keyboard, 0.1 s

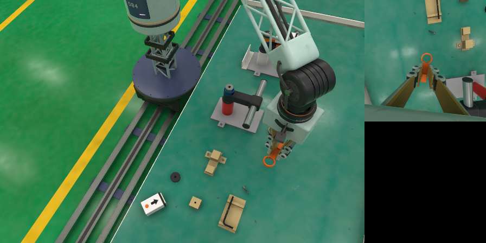R 231 836 389, 0 100 -1, -75 1 67, 19. Camera 922, -8 85 53, 100 9 0

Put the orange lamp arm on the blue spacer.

> a7 r19 w12 e4 x4
